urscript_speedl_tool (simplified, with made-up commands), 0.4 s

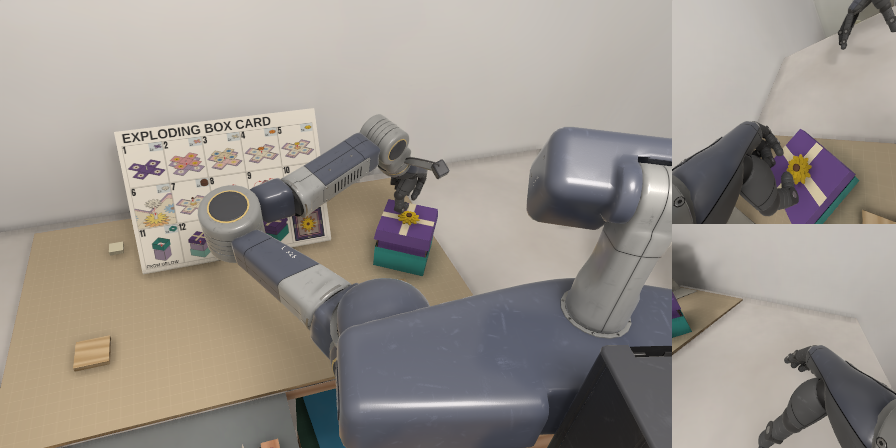R 571 743 874, -49 87 -11, -21 0 98, 96, tips 15 -13 123, 21 106 124, 4 107 125, -13 107 121, -28 104 102. L 166 669 873, 0 100 0, -55 0 -83, 15, tips 17 -26 107, 17 -68 109, 6 -44 74, -10 -40 66, -21 -39 60. Camera 816, 1 64 77, 100 -2 0

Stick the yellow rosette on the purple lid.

right: speedl(in_tool([0.000, 0.000, 0.000, 0.00, 0.00, 0.00]), a=5)
right: rq_move(0)
right: set_thumb([0.000, 0.000, 0.000])
right: set_index([0.000, 0.000, 0.000])
right: set_middle([0.000, 0.000, 0.000])
right: set_ring([0.000, 0.000, 0.000])
right: set_little([0.000, 0.000, 0.000])
left: speedl(in_tool([0.001, 0.000, -0.061, 0.00, 0.00, 0.00]), a=5)
left: rq_move(219)
left: set_thumb([0.000, -0.003, 0.000])
left: set_index([0.000, 0.000, 0.000])
left: set_middle([0.000, 0.000, 0.000])
left: set_ring([0.000, 0.000, 0.000])
left: set_little([0.000, 0.000, 0.000])
